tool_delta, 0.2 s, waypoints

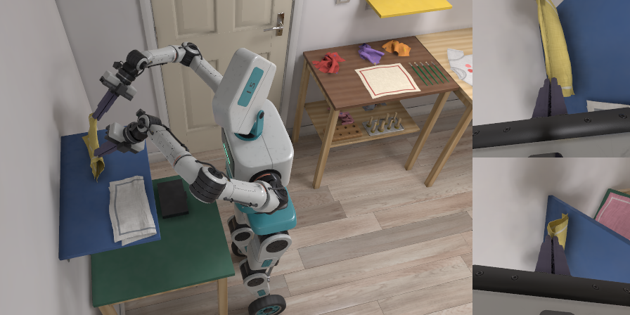R -511 1137 1168, -60 60 -54, 63 77 15, 2. L -466 1136 984, -78 62 8, 63 76 15, 2. Base. Camera 2419, 1 76 65, 100 -1 0

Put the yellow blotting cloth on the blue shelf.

R497515493498500501501 L502516493498500500501 B500500500
